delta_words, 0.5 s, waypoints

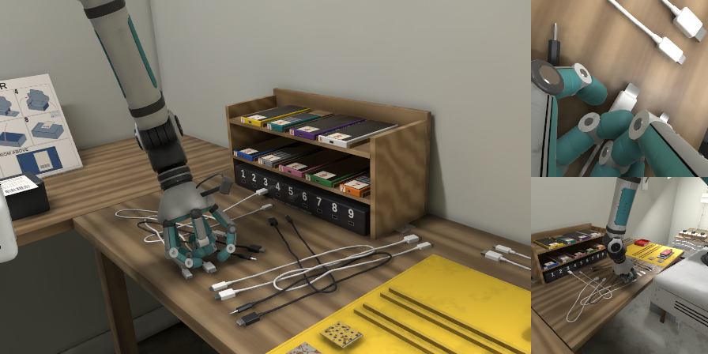R -139 455 815, 28 89 -37, -95 20 -23, 23, tips 0 -31 137, -21 7 91, 8 12 130, 13 1 116, 10 -10 115. Base. Camera 459, -2 34 94, 100 7 0

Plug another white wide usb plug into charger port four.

R left 2 down 7 near 2 cw 1 close 18t500509498i501500502m496495495r499495495l502505495 B500500500
